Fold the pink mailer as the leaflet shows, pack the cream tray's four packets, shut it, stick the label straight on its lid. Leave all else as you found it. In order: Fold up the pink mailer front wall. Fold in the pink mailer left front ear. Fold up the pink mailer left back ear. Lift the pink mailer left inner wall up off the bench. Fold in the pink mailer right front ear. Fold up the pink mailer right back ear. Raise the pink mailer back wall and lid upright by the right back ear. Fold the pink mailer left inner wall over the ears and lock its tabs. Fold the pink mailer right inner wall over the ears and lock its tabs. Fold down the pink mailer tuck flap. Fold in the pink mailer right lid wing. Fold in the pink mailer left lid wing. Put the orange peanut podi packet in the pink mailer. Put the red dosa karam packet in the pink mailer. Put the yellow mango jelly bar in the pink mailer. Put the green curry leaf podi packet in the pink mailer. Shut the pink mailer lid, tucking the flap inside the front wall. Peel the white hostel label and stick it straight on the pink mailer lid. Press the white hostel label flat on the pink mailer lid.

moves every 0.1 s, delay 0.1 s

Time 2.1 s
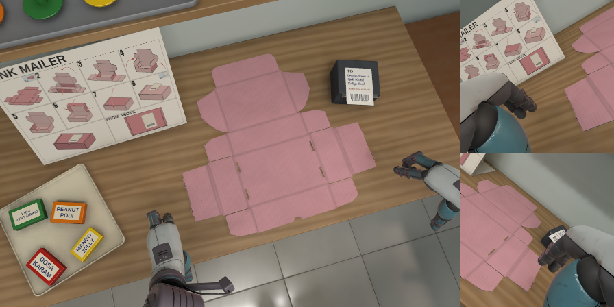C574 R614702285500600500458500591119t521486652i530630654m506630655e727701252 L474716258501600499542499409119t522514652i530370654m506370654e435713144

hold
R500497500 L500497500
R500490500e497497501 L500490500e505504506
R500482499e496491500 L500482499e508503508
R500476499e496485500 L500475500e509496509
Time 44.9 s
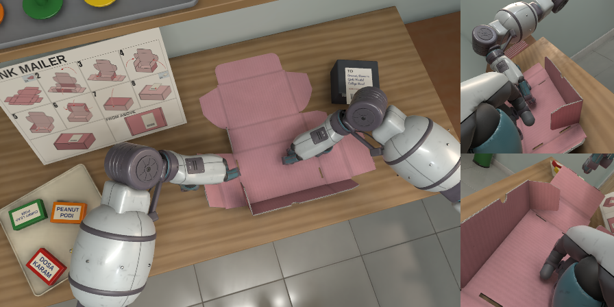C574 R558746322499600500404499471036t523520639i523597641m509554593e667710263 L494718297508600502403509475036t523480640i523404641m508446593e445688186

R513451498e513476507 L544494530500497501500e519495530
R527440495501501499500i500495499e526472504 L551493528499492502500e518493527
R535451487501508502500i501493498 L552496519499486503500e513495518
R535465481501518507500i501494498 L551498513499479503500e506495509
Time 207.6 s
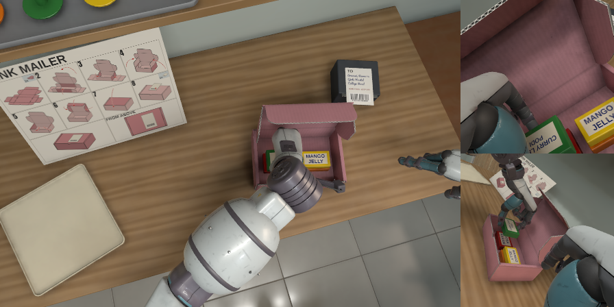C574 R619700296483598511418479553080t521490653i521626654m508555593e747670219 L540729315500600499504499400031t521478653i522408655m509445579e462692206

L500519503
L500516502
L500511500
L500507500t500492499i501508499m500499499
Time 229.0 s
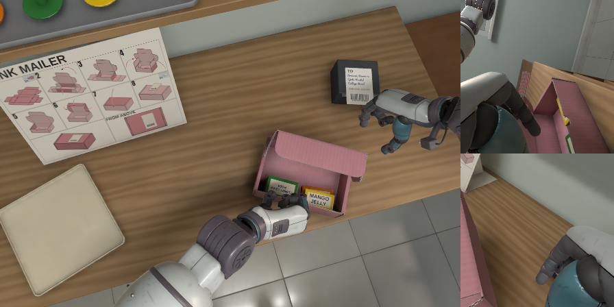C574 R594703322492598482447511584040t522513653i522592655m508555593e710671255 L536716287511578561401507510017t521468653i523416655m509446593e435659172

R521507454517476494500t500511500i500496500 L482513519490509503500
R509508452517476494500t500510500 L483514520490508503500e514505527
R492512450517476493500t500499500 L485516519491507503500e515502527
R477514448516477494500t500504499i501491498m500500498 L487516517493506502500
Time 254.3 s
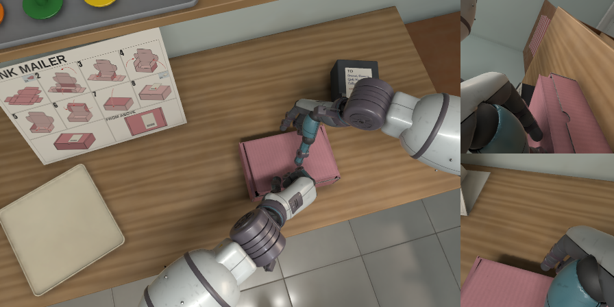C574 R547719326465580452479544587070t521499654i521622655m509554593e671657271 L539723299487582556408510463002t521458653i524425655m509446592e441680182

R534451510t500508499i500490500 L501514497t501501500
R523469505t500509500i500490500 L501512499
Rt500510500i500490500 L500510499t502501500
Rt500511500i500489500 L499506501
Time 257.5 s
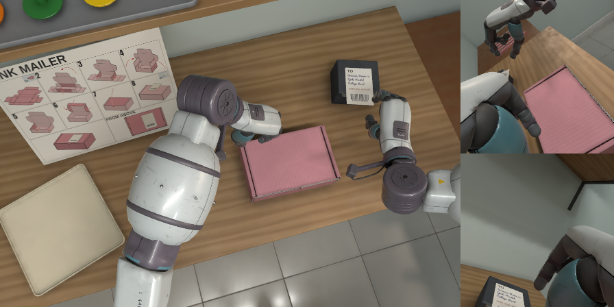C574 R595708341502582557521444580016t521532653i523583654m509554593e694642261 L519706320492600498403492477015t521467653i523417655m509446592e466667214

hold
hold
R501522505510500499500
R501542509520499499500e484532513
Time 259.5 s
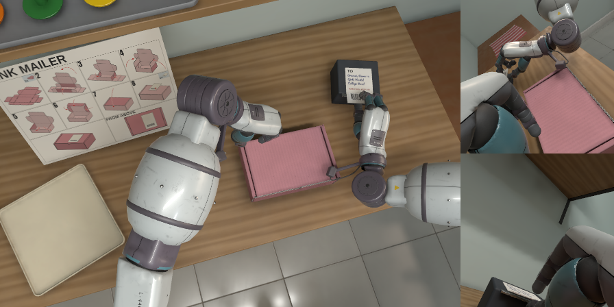C574 R596728355504558582520419556001t522544653i524576655m509554593e685664267 L519706320492600498403492477015t521467653i523417655m509446592e466667214

Rt500504500i501497500
Rt500504500i501497500
Rt500504500i500497500
Rt500504500i500497500
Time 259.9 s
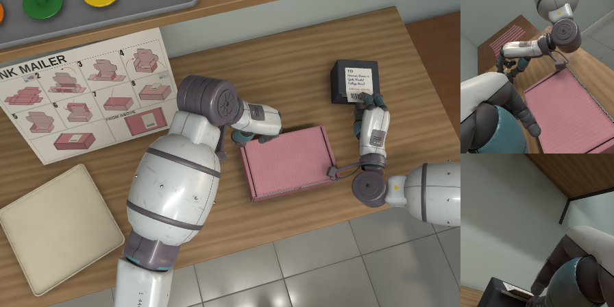C574 R596728355504558582520419556000t522548653i525572655m509554593e685664267 L519706320492600498403492477015t521467653i523417655m509446592e466667214

Ri500497500
Ri500496500
Rt500503499i500498499
Rt500507498i501495498m500500497
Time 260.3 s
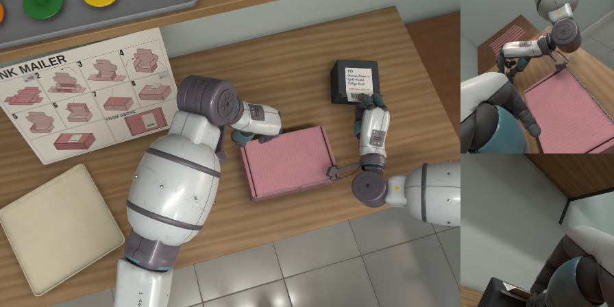C574 R596728355504558582520419556000t522550654i524570655m509554593e685664267 L519706320492600498403492477015t521467653i523417655m509446592e466667214

Rt501512496i502491496m500499496
Ri502489496
Rm500500496
R500501500m500500496
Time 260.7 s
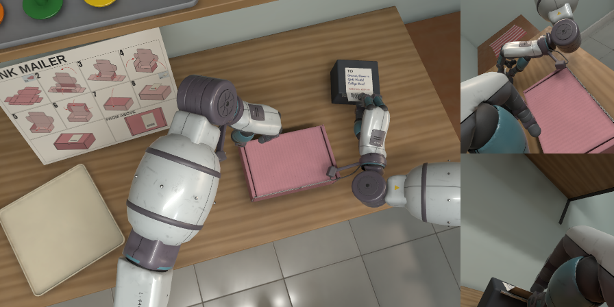C574 R596728355504557582520419556000t522553653i525570654m509553589e685664267 L519706320492600498403492477015t521467653i523417655m509446592e466667214

Rm500500496
Rm500500496
Rm500500496
Rm500500496
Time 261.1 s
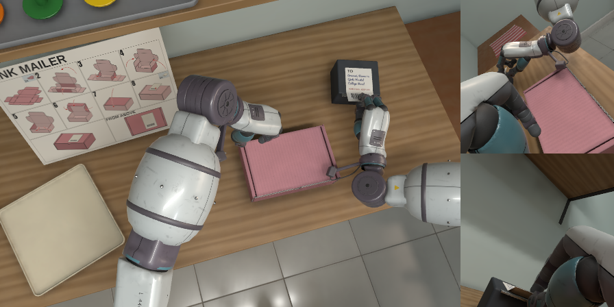C574 R596728355504557582520419556000t522553653i525570654m509554584e685664267 L519706320492600498403492477015t521467653i523417655m509446592e466667214

Rm500500497
Rm500501497
R500500500
R500495498
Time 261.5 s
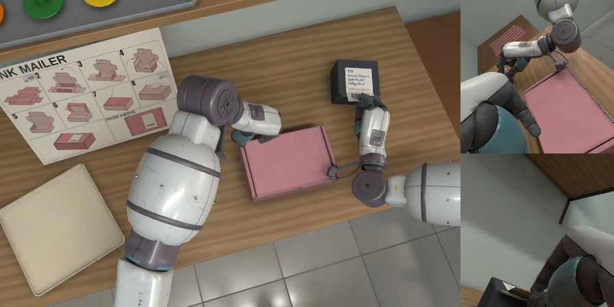C574 R596728355504557582520419556000t522553653i525570654m509554580e685664267 L519706320492600498403492477015t521467653i523417655m509446592e466667214

R500489495
R499481490e505488498
R499476485t501507498i501492498m500501499e508485497
R500470483501500500500t500503499i500496499e509484496
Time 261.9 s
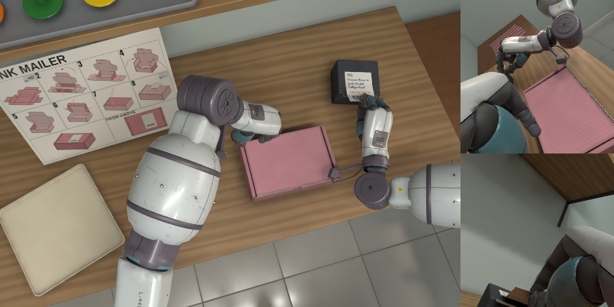C574 R596722352504557582520419556000t522554653i525569654m509555579e686662267 L519706320492600498403492477015t521467653i523417655m509446592e466667214

R500469481501500500500t500502499i500497499m500501501e511485495
R494463477502499500500t501504499i501496499e507481496
R488464471503498500500t501506498i501494498m500500501e502482498
R475470467503496500500t501507498i501493498e493487502 Le500498501
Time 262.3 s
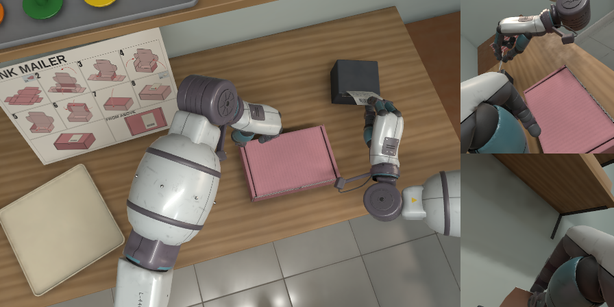C574 R594708343503556583519418554000t522553653i525569654m509556580e690655265 L519706320492600498403492477015t521467653i523417655m509446592e466667214

R463481464503494500500t501508497i501492497m500500499e481493506
R455488464503493501500t501509497i501491497e473496509
R452499464503492500500t502510497i502490497e467503511
R451499467503492500500e464502510
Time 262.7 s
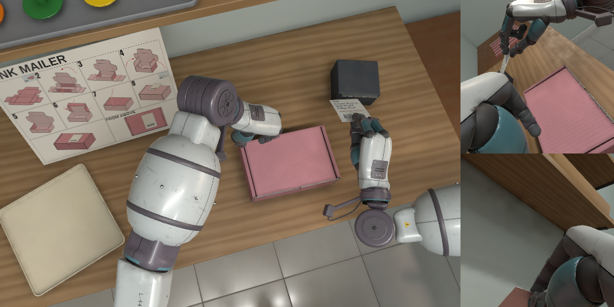C574 R578700328495552585515416552000t521553653i525569654m509556579e684651267 L519706320492600498403492477015t521467653i523417655m509446592e466666214

R452502466502492500500e462503510 Le500501500
R453498467503492501500e461502508
R456505467502492500500e463506507 Le500506502
R466506478502494501500e469506505
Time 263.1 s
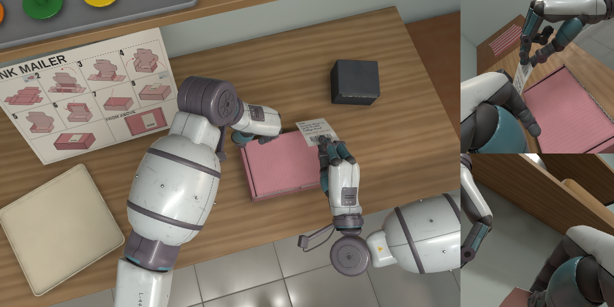C574 R558700314485548586509414550000t522553653i525569655m509556579e669653271 L519706320492600498403491477015t521467653i523417655m509446592e466666214

R479520486501496500500e478513504
R490512495
hold
hold
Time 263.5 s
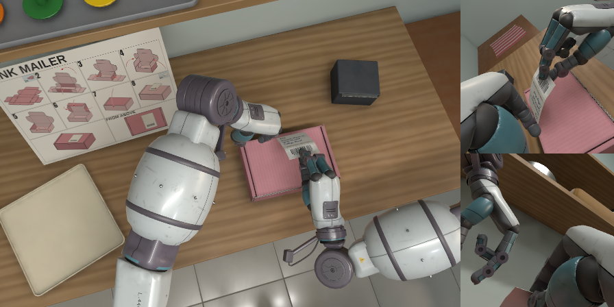C574 R549705309481547586507413549000t522553653i525569655m509556579e658656273 L519706320492600498403492477015t521467653i523417655m509446592e466666214

hold
R500513499
R499524498
R500527497e496525501
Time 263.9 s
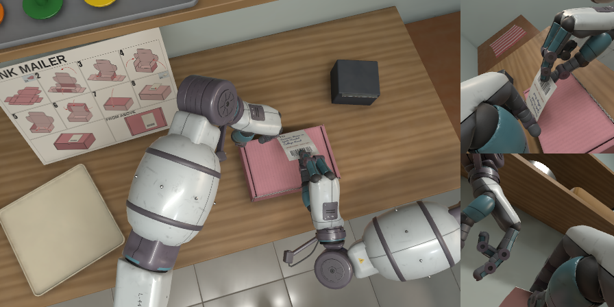C574 R550709308481547586507413549000t522553653i525569655m509556579e658657273 L519706320492600498403492477015t521467653i523417655m509446592e466666214

R501521496e502527500
R502519494e504524500
R503518491e504525499
R502518490e506530498
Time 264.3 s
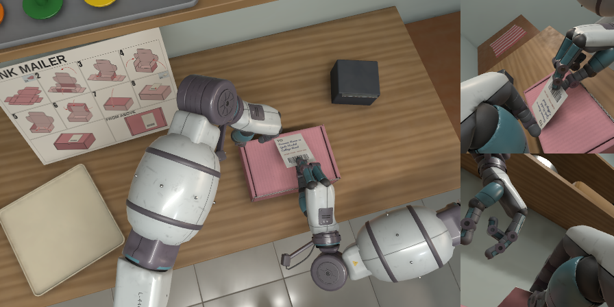C574 R550718306481547586507413549000t522553653i525569655m509556579e658668273 L519706320492600498403492477015t521467653i523417655m509446592e466666214

R502516492e509530497
R501510496e505521497
R501504499e502507499
R500500500
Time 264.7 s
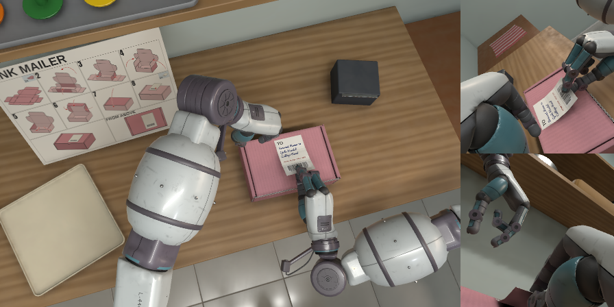C574 R550723303481547586507413549000t522553653i525569655m509556579e661679272 L519706320492600498403492477015t521467653i523417655m509446592e466666214

hold
L503502501
L518511504
L534521508e514507512
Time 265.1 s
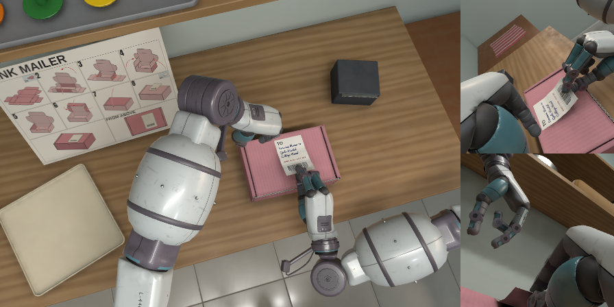C574 R550723303481547586507413549000t522553653i525569655m509556579e661679272 L520707320492600498403492477015t521467653i523417655m509446592e466667214

L542527511500501501500
L540527511
L530527507
L517525503
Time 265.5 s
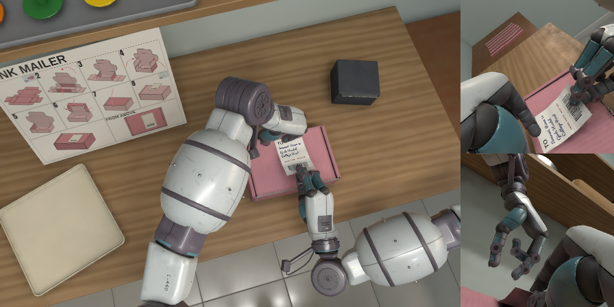C574 R551723303481547586507413549000t522553653i525569655m509556579e661679272 L537718324491600498403491478015t521467653i523417655m509446592e474671220

L507521501
L502517500e500507499
L501514500e499505498
L501510501e500504499
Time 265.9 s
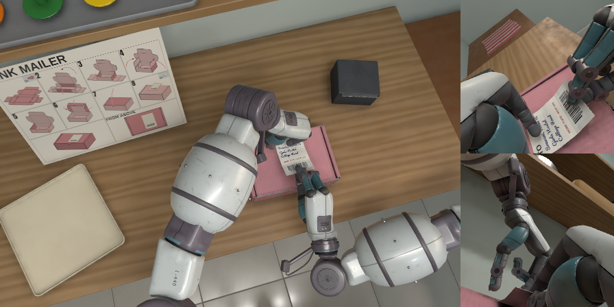C574 R550723303481547586507413549000t522553653i525569655m509556579e661679272 L539727324491600498403491478015t521467653i523417655m509446592e476676221

L500508500e500503500
R500500500499500499500 L499508500
R500501501494500498500t502506498i500494498 L499509500i499497501
R499501503489500498500t502505498i500495498 L499507499
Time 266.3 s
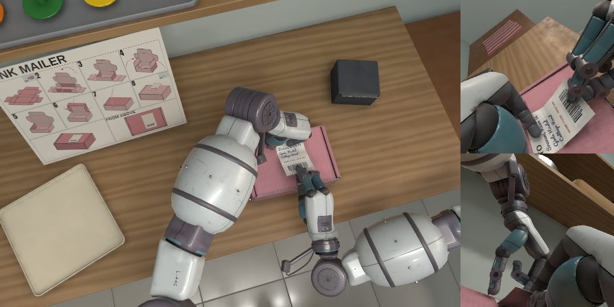C574 R550723303481548586506414550000t522553653i525569655m509556579e661679272 L540728325492600499403492478014t521467653i523419654m509446592e476676221

R499501504486500497500t502504499i500497499 L499501496i499495501
R499501504486500497500t502503499m500500501e508491500 L501496491
R499501504486500496500m500499502e507489500 L504494480
R499500503487500497500t502505498i500496498e507490500 L507496472500500500500i500499500
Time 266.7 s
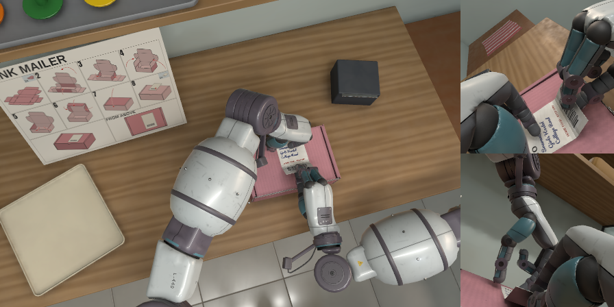C574 R550725304483565575503425566000t522553653i524569655m509556579e664677272 L541727322491600498403491478016t521467653i523415655m509446592e474676220

R500499501492500498500t502506498i501494498 L505504479i500501500
Rt502505499i500496499m500501499 L502514491
Rt502503499i500497499 L500512500
Rm500500501
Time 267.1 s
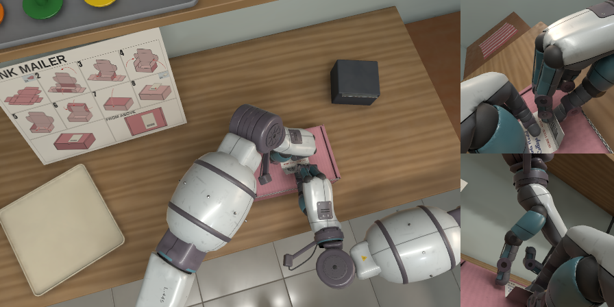C574 R550724304485572568501431573000t522553653i524569655m509556580e666674272 L543728315492600499403492478016t521467653i523417655m509446592e469678215

Rt502504499i501496499 Li500499500
Rt501503499
hold
L498508501
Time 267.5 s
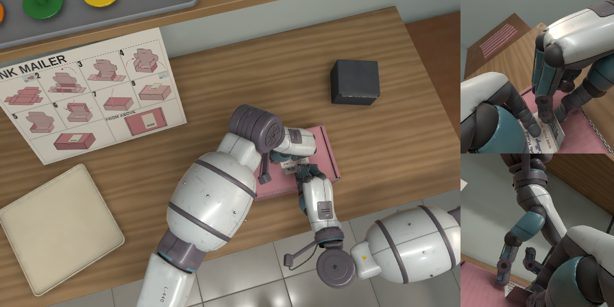C574 R550724304485572568501431573000t523553653i525569655m509555581e666674272 L543728315493600499403493478015t521467653i523418654m509446592e469678215

Rt501502499i500498499 L498509501i499498501
R499500502t500501500i500501500 L498510501
R500499503t500499500
R500498502i500501500 Li499497501
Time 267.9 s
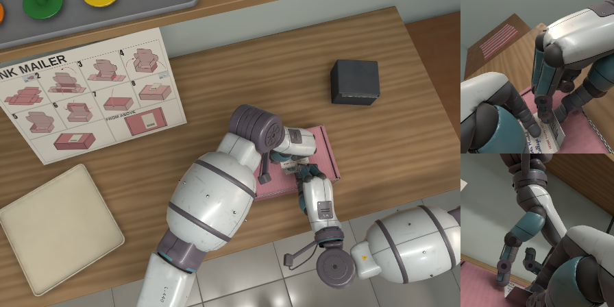C574 R550724304485572568501431573000t523552653i525570655m509555581e666674272 L543728315493600499403493478015t521467653i523418654m509446592e469678215

R500498501t500499500i500501500 Li499496501
R500499500t500499500i500502500
R500500499t500496499i499505500
R500500498t499491499i499505500m500500503 Li499495502
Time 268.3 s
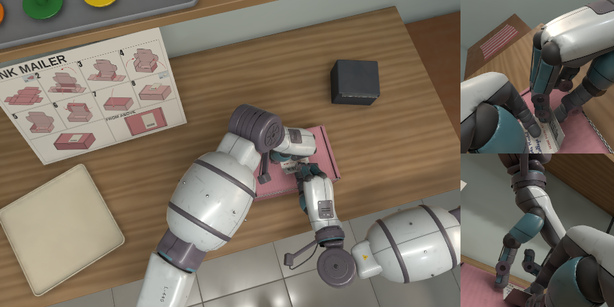C574 R551724304485572568501431573000t523549654i525571655m509555581e666674272 L543728315493600499403493478015t521467653i523418654m509446592e469678215

R500500498t499491499m500497506
Rt499494499i500501500m500497506
R500499497t499497499m500498505 Li499494501
Rt499499499m500500503 Li499493501
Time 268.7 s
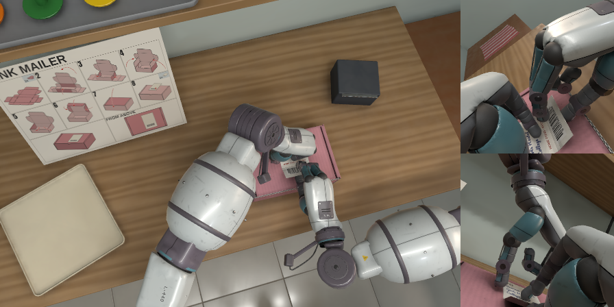C574 R551724304485572568501431573006t522538653i524576655m509552587e666674272 L543728315493600499403493478015t521467653i523419655m509446592e469678215

R500499497t499501499m500500503
R500499497t499502500m500501502 Li499493501
R500499497t499503500m500501502
R500499497t499503500m500501502 Li498492501
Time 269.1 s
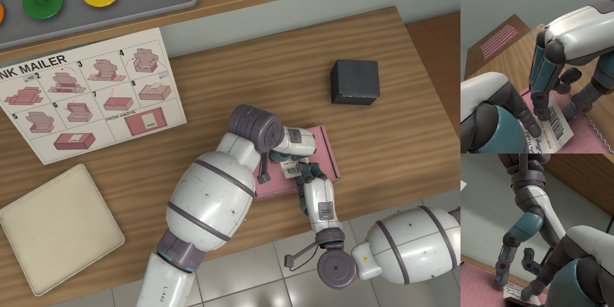C574 R551724303485572568501431573006t521538653i524576655m509553591e666674272 L543728315493600499403493478015t521467653i523418655m509446592e469678215

Rt500503500m500501502 L498511501
hold
R500502502
hold
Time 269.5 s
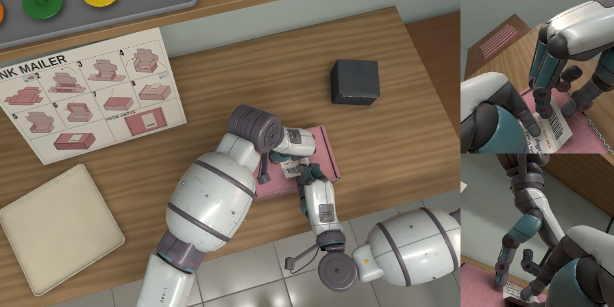C574 R551723302485572568501431573003t521541653i524576655m509554593e666674272 L542728315493600499403493478015t521467653i523417655m509446592e469678215

Li499492501
hold
hold
R499503503 L499511501
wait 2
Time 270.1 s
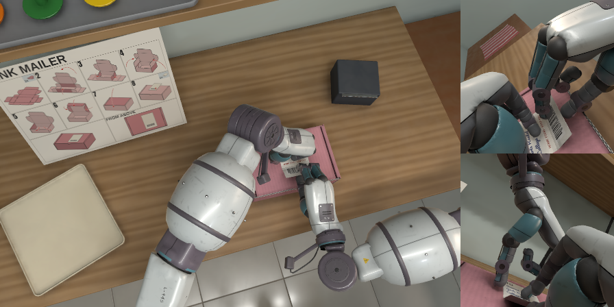C574 R551724303485572568501431573003t521542653i524576655m509554593e666674272 L542728315493600499403493478016t521467653i523417654m509446592e469678215

R500501501
hold
R500501500t500496500i499503500
R502499492t501493500i499506500
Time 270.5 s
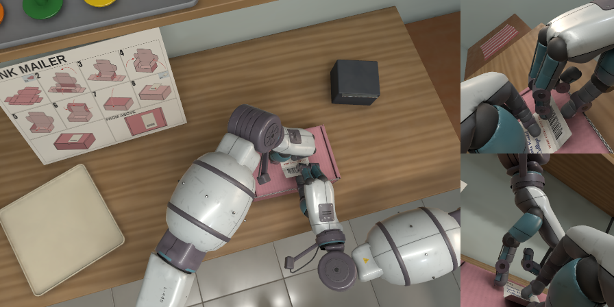C574 R551724303485572568501431573003t521541653i524576655m509554593e666674272 L542728315493600499403493478016t521467653i523417654m509446592e469678215

R506495482t500497500i499502500e503497500 Li498491502
R518489478498497499500t500496500i499504500e519489497
R530483480497493497500t500494500i499506500e542479493 L499510501
R542481491496488496500t500491500i499509500e566474483 L500505498
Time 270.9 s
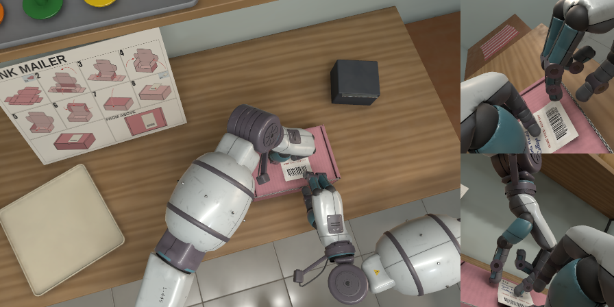C574 R556720295484573567498432574011t521536653i523580655m509554593e669673271 L542728315493600499403493478016t521467653i523416655m509446592e469678215

R548480502495486495500t500489500i498511500e584470473 L502499495
R551479507494485494500t500489500i499511500e589470462 L505497485
R550479506494485494500t500489500i499511500e586474454 L508497474i499497500
R549479504495485495500t500488501i499511500e583481446 L506500474i501505499e489499491
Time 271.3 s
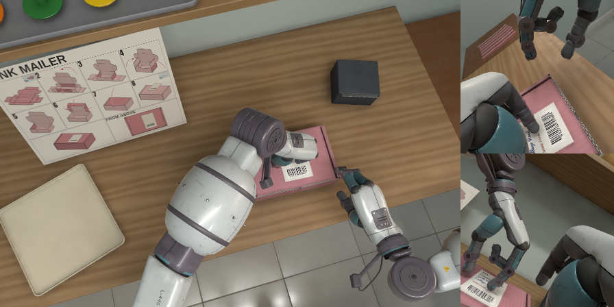C574 R575712294477578558478438575030t521523653i522594655m509554593e700661261 L544727310492600498403492478020t521467653i521409656m509446592e466677214

R549478504495484495500t500488500i500511500e578486439 L503507485i501507499e493501493
R551479507494484495500t500488500i500511500e573490433 L501512497i501506499
R554480508493483494500t500489500i500511500e565496431 L500511501i500504499e501504501
R549480507494485495500e551500438 L499508501
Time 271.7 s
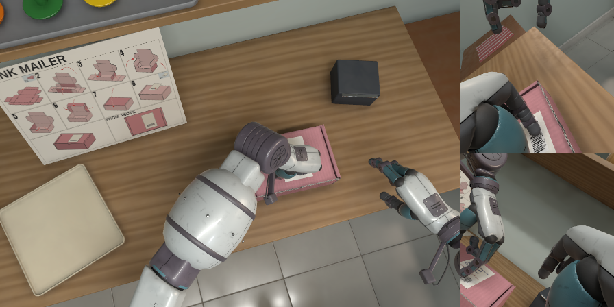C574 R596703295472584546456446572052t521509653i521608655m509554593e732654237 L545728305492600499403492478016t521467653i523415655m509446592e463678210

R528487505497491498500 L500503501499501500500i500502500
R508495503 L503498502500501498500
L510497505501500494500
L514499506502500492500i500499500
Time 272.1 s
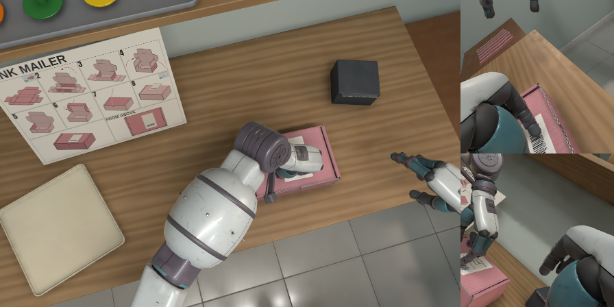C574 R606699296470587540447450568060t521503653i521613655m509554593e745655220 L546728305495600499402495478015t521467653i523418655m509446592e463679210

L511509503501500495500i500499500
L504514500e500509497
R500500500 L500512500e499503497
L499509501500500499500
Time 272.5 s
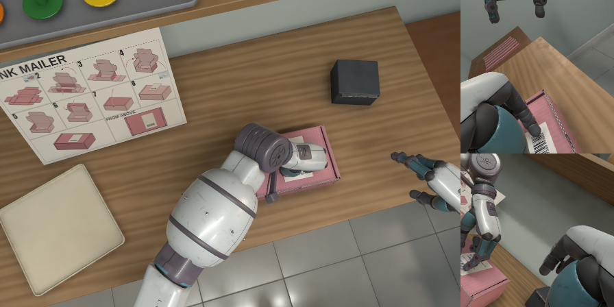C574 R606698295470586540447450568060t521503653i521613655m509554593e745655220 L550729306501600501402501478016t520468653i523417655m509446592e464682210

R499502502499500500500 L498502505
L497496511t502499500
L494494522
L493497527
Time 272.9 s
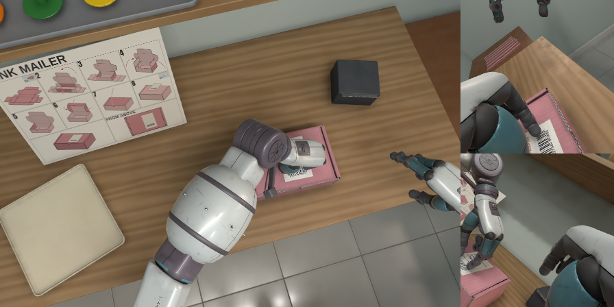C574 R606699296470587540447450569060t521503653i521613655m509554593e745654220 L549728310501600500402501478016t522467653i523417655m509446592e465682211

L496508518t499500500e511501509
L499515506
L499512500t499500500
L499510501
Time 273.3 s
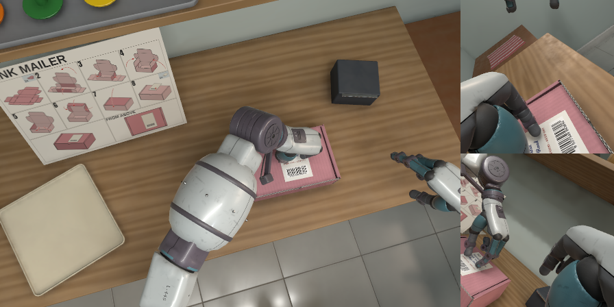C574 R606698295470587540447450569060t521503653i521613655m509554593e745654220 L548729316501600500402502478015t522467653i523417655m509446592e469681215

L498502505
L497496511
L494495522t498501500
L494498526
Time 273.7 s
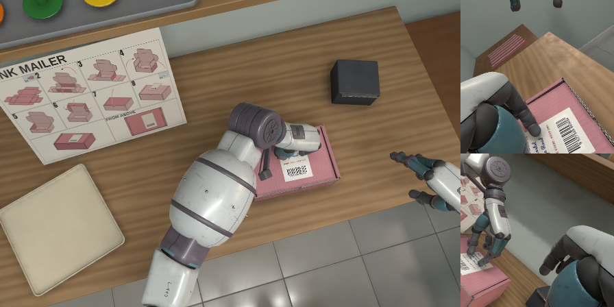C574 R606699296470587540447450569060t521503653i521613655m509554593e745654220 L547728319502600500402502478016t522467653i523417655m509446592e471681216

L496508517t499500500e513500510
L499514506t501500500
L499512500
L499510500
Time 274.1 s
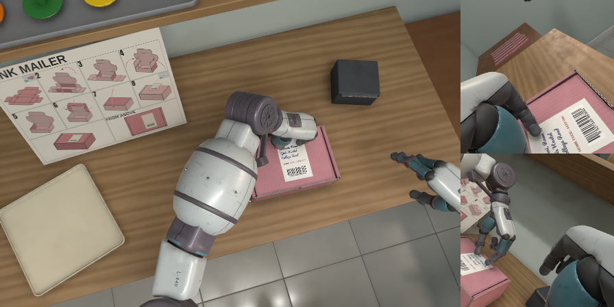C574 R606698295470587540447450569060t521503653i521613655m509554593e745654220 L546728325502600500402502478016t522467653i523417655m509446592e476680221

L497502500500500501500
L493495499499500503500t500500501
L486493497498500507500
L484496496498500508500
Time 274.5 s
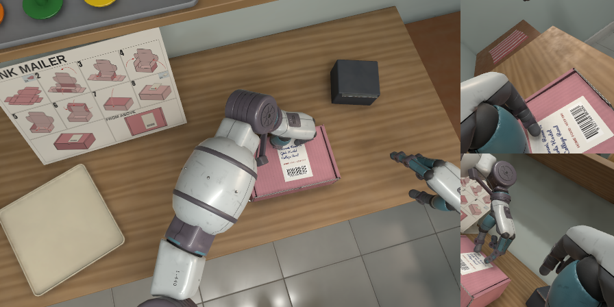C574 R606699296470587540447450569060t521503653i521613655m509554593e745654220 L544727325498600499402498478016t522467653i523416655m509446592e476679220

L490505497499500505500
L497512499
L500510500
hold
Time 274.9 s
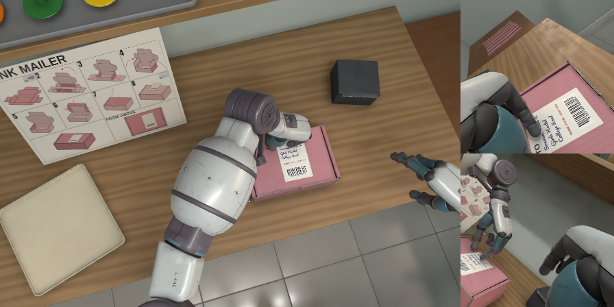C574 R606699295470587540447450569060t521503653i521613655m509554593e745654220 L540728324493600499403492478015t522467654i523418654m509446592e475677220

hold
Li500498501
Li500497501
hold
R499500501 L499508500499500502500
Li499497501
Li499496501
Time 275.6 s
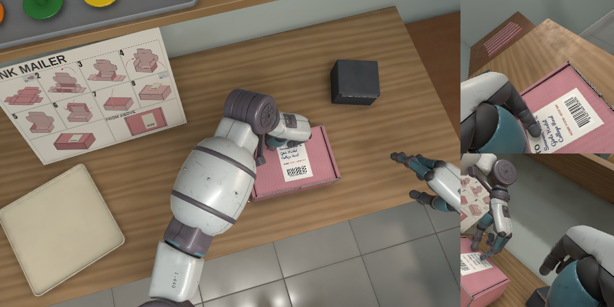C574 R606699295470587540447450569060t521503653i521613655m509554593e745654220 L540728324493600499403493478015t521467654i523418654m509446592e475678220

hold
hold
L499504500e499496499
L499499500i499495501
L499492500
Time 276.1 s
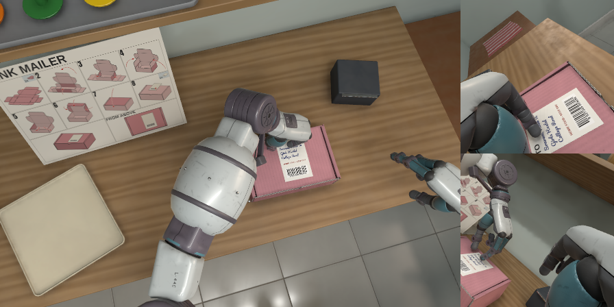C574 R606699295470587540447450569060t521503653i521613655m509554593e745654220 L540728324493600498403492478015t521467654i523417655m509446592e475677220

L499483499
L494467493501498499500t500504499i500498499
L487456484502495497500t500507499i500496499e475482482
L475461470503492494500t500510499i499493499e457489464
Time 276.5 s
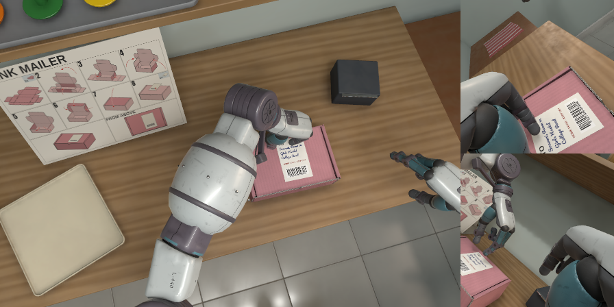C574 R606699296470587540447450569060t521503653i521613655m509554593e745654220 L539721323492600498403492477018t521468654i522413655m509446592e473673220

L465474460504489491500t500511500i499490500e446501449
L459485454504487489500t500512500i499489500e443510438
L458487453504487489500t500512500i500489500e447511432
L460488453504487489500t500512500i500489500e453509430
